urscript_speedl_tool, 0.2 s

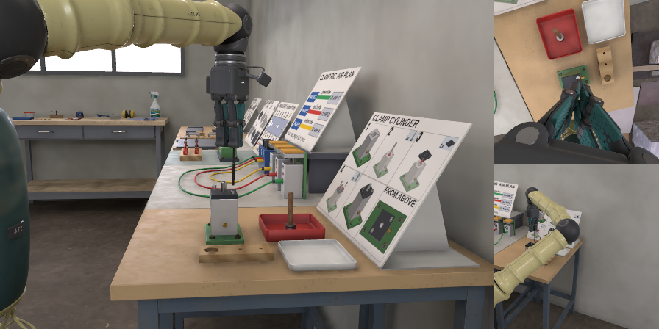R -36 98 929, -1 100 -1, -41 -1 -91, 4. Camera 315, 0 16 99, 100 -1 0

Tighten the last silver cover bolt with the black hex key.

speedl(in_tool([0.000, -0.001, -0.002, 0.00, 0.00, 0.00]), a=5)
rq_move(255)
